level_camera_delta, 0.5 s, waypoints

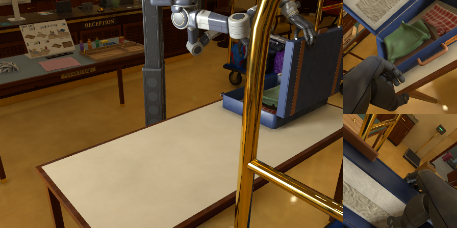R 626 432 1656, 6 100 -7, 70 -9 -71, 61, tips 15 9 125, 21 85 125, 4 85 125, -12 86 121, -28 88 110. L 458 655 2229, 0 100 0, -66 0 75, 22, tips 15 -28 125, 21 -65 126, 4 -65 126, -12 -66 122, -28 -68 109. Base. Camera 866, -1 43 90, 100 2 0

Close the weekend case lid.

R491500511498499498499t500500500i500499500m500499500r500500500l501499499 L500500500500500500501t500500500i500500500m500499500r500500500l500500500 B500500500
